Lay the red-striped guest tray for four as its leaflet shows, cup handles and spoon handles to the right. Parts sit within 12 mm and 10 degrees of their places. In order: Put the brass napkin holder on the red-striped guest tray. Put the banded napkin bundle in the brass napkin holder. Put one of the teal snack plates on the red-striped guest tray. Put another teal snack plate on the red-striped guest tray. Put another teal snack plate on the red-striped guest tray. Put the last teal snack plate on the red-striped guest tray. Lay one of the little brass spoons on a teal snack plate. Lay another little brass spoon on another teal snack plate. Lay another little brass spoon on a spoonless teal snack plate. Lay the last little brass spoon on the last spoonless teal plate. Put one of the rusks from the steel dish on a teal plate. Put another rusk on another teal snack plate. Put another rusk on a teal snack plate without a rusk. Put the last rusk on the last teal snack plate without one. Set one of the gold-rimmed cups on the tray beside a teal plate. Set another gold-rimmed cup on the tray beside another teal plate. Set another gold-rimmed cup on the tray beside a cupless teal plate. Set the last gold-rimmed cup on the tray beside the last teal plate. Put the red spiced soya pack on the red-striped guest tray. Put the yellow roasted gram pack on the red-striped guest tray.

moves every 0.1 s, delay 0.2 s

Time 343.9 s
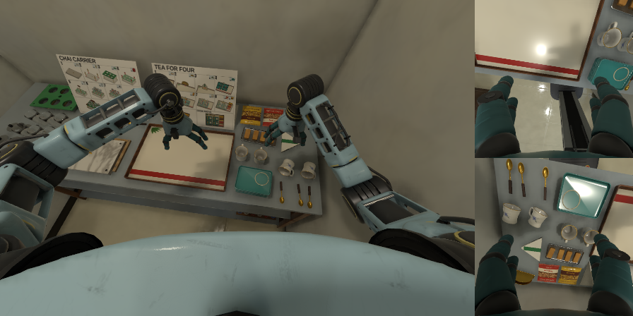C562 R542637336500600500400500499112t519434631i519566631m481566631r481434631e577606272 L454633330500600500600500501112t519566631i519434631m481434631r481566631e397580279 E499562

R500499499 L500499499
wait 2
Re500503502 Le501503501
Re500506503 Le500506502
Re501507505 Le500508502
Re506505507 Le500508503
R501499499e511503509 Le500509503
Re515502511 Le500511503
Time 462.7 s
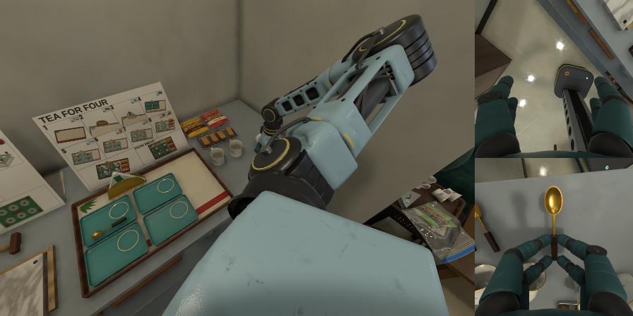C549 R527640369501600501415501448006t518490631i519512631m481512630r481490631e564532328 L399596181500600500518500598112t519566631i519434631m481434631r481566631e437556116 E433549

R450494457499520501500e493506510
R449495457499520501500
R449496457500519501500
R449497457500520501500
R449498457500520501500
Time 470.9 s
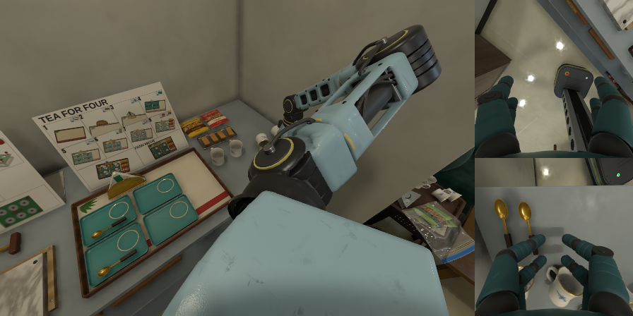C549 R551641382500600500421499438023t519481631i519519631m481519631r481481631e567535327 L399596181500600500518500598112t519566631i519434631m481434631r481566631e437556116 E433549

R508503506501496499500
hold
hold
hold
hold
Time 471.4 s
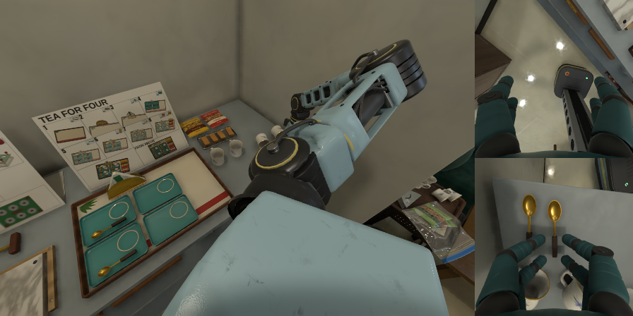C549 R557643387500600500427500432023t519481631i519519631m481519631r481481631e567540329 L399596181500600500518500598112t519566631i519434631m481434631r481566631e437556116 E433549

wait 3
R500499498
hold
hold
R500500499
hold
R497503502
R494509506
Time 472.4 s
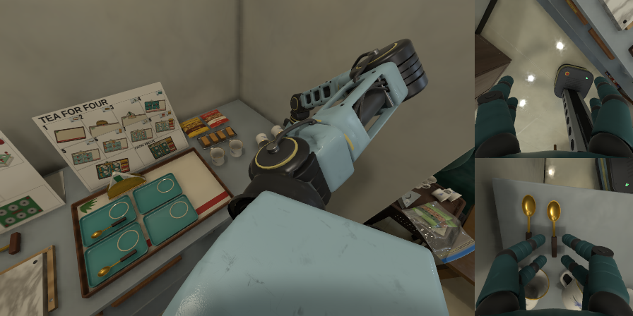C549 R557643387501600500427500432023t519481631i519519631m481519631r481481631e567540329 L399596181500600500518500598112t519566631i519434631m481434631r481566631e437556116 E433549

R492515508
R494519506
R497517503
hold
R500503499
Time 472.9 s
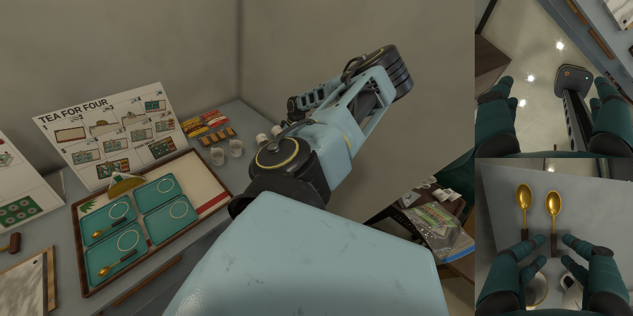C549 R555648389500600500427500432023t519481631i519519631m481519631r481481631e565543332 L399596181500600500518500598112t519566631i519434631m481434631r481566631e437556116 E433549

hold
Rt500505500i500495500m500495500r500505500
hold
Rt500505500i500495500r500505500
Rt500505500i500495500m500495500r500505500
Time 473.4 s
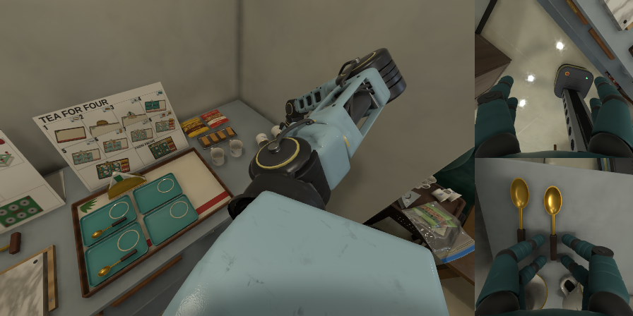C549 R555650390500600500427500432021t519481631i519519631m481518631r481481631e564545334 L399596181500600500518500598112t519566631i519434631m481434631r481566631e437556116 E433549

Rt500505500i500495500m500495500r500505500
Rt500505500i500495500m500495500r500505500
Rt500506500i500495500m500495500r500505500
Rt500502499i500497499m500498499r500502499
Rt500504498i500493497m500493497r500507497
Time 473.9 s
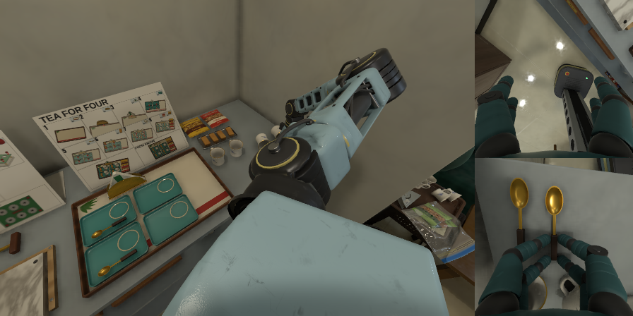C549 R555650390500600500427500431008t519489631i519513631m481512631r481488631e564545334 L399596181500600500518500598112t519566631i519434631m481434631r481566631e437556117 E433549

hold
hold
hold
R500492499500501500500
R496482498500503500500
R485474492500508500500
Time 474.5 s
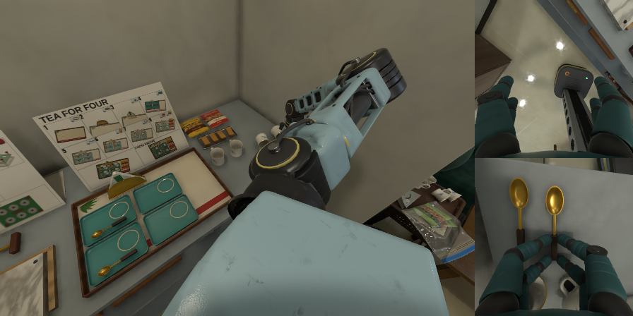C549 R555650390500600500427500432006t519490631i519512631m481511631r481489631e565545334 L399596181500600500518500598112t519566631i519434631m481434631r481566631e437556117 E433549

R472473485500514500500
R459478478500518500500
R450483474500521501500
R445488472500522501500
R444492472499522501500
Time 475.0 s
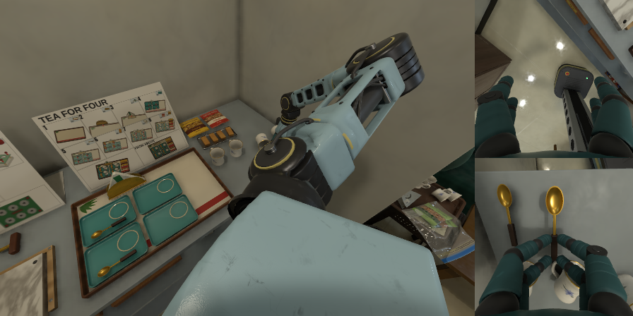C549 R546641386501600500418501443006t519490631i519512631m481511631r481489631e565537330 L399596181500600500518500598112t519566631i519434631m481434631r481566631e436556116 E433549

R444494472499522501500
R444495471499522501500
R444496471500522501500e489502511
R443497471500522501500e489507513
R444497471500522501500
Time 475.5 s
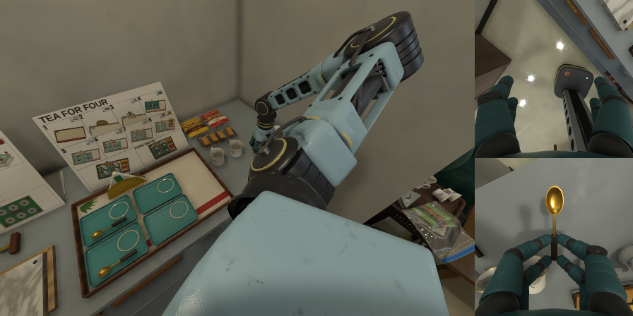C549 R522637373501600500404501473006t519490631i519512631m481511631r481489631e561531332 L399596181500600500518500598112t519566631i519434631m481434631r481566631e437556116 E433549

R444498471499522501500
R444499472499522501500
R445500472500522501500
R445500472500523501500
R445500472500523501500
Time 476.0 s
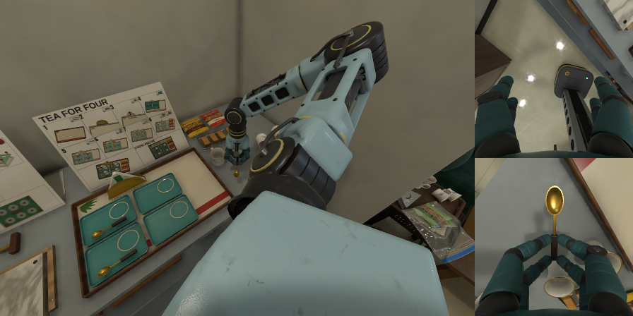C549 R496636361501600500400501507006t518490631i519512631m481511631r481489631e555537339 L399596181500600500518500598112t519566631i519434631m481434631r481566631e437556116 E433549

R444500471500522501500
R444501471500522500500
R444501471500522500500
R445502472500522501500
R445503472501522501500
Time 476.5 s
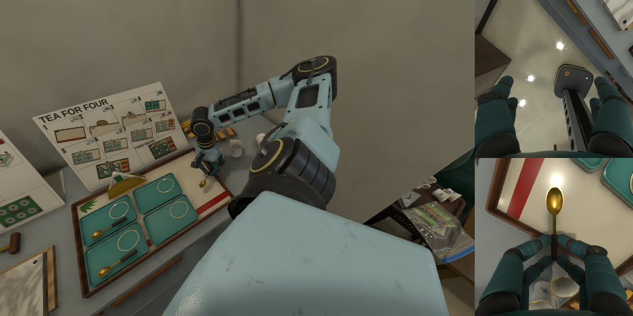C549 R471636348501600500408501540006t519490631i519512631m481511631r481489631e542554348 L399596181500600500518500598112t519566631i519434631m481434631r481566631e437556116 E433549

R445505472501522501500e449543500
R446507472501522501500e448537496
R450509474500520501500
R460512479500517501500
R471513484500513501500
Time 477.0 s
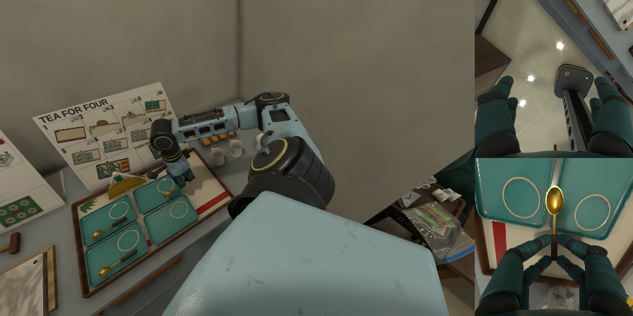C549 R447638336501600500427501569006t519490631i519512631m481511631r481489631e521575350 L399596181500600500518500598112t519566631i519434631m481434631r481566631e437556116 E433549

R484510491501508501500
hold
hold
hold
hold
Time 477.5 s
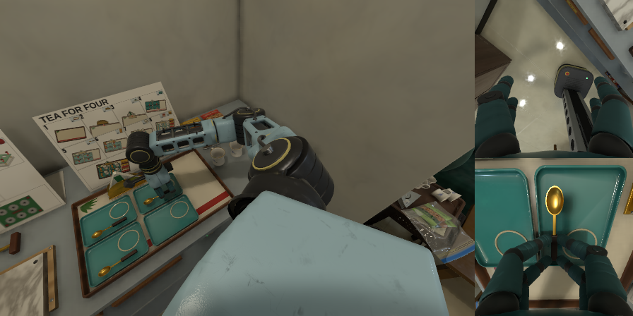C549 R434643329501600500441500581006t519490631i519512631m481511631r481489631e508583347 L399596181500600500518500598112t519566631i519434631m481434631r481566631e438555116 E433549

hold
R502500501
hold
hold
hold
hold
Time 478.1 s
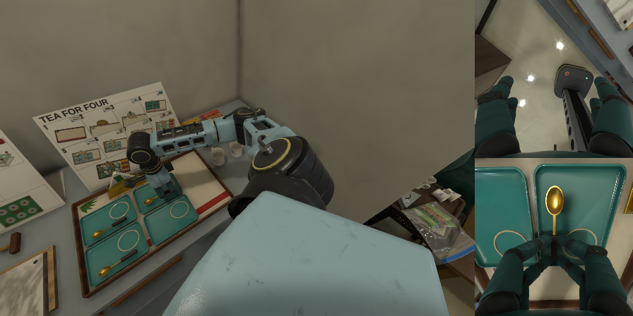C549 R434643330500600500441500581006t519490631i519512631m481511631r481489631e509583347 L399596181500600500518500598112t519566631i519434631m481434631r481566631e437555116 E433549

R501505500
R501511499
R501513499500501500500
R501511499
R501506500
R501503500t500503499i500495498m500495498r500505498
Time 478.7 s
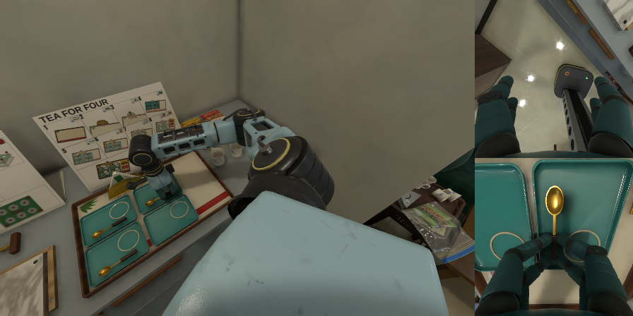C549 R434646330500600500441500581006t518490631i519512631m481511631r481489631e509584346 L399596181500600500518500598112t519566631i519434631m481434631r481566631e437555116 E433549

Rt500501499i500498499m500498499r500502499
Rt500499500i500501500m500501500r500499500
Rt500497500i500503500m500503500r500497500
Rt500496500i500504500m500504500r500496500
hold
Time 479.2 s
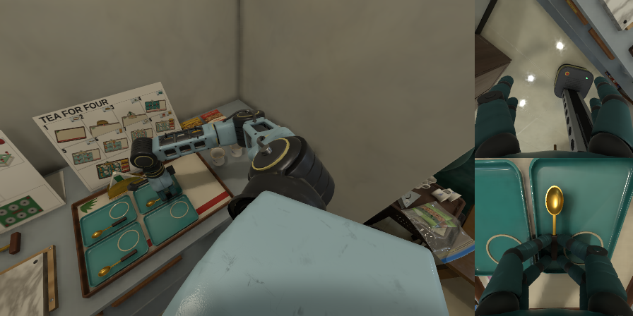C549 R434648330500600500442500581007t519489631i519512631m481512631r481489631e509584346 L399596181500600500518500598112t519566631i519434631m481434631r481566631e437555116 E433549

Ri500503500
Rr500497500
Rm500503500
Rt500498501i500502501
Rm500503501r500497501
Rt500497501m500503501
Rr500496501
Rm500503501
R501498499
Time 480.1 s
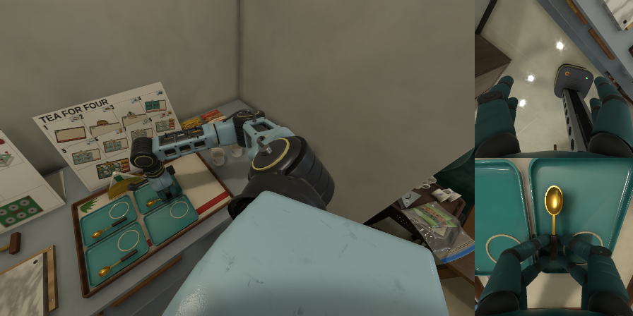C549 R434648330500600500442500581015t519486631i519517631m481515630r481486630e509584346 L399596181500600500518500598112t519566631i519434631m481434631r481566631e437555116 E433549

R503487500500499500500i500501500m500504502r500496502
R508475503500497500500t500493501i500503500m500508502r500492502
R523470511500491500500t500495500i500502500m500504501r500495501
R540472519500486500500t500498500m500501500r500499500
R553479525499482500500m500499499r500501499
R560486528499480500500
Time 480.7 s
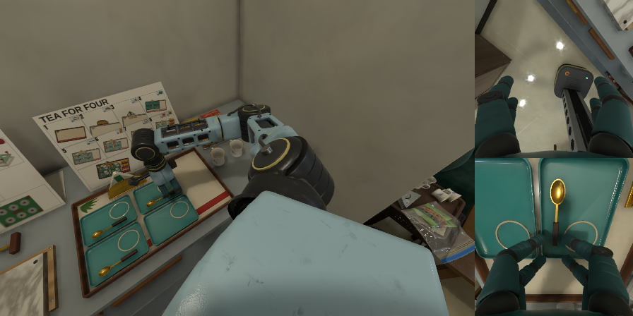C549 R439640332500600500437500578023t519480632i519519631m481521632r481479632e512581348 L399596181500600500518500598112t519566631i519434631m481434631r481566631e438555116 E433549

R562491529499480499500m500499499
R562493529500480499500
R562494529500480499500
R562495529500480499500
R562496529500480499500
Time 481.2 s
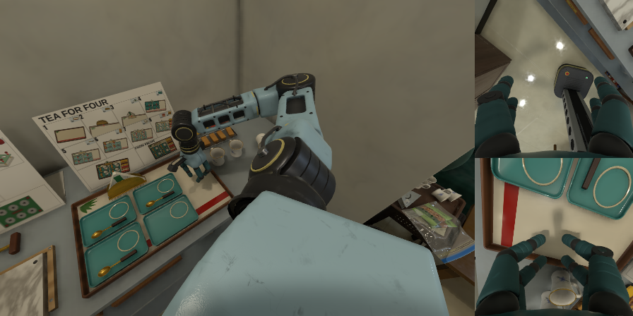C549 R465635344499600500417499555022t519481632i519519631m481519631r481481631e536562350 L399596181500600500518500598112t519566631i519434631m481434631r481566631e437556116 E433549

R562497529500480499500e534453475
R562498529500480500500e528462474
R562498529500481500500
R562499529500481499500
R562499529500480499500
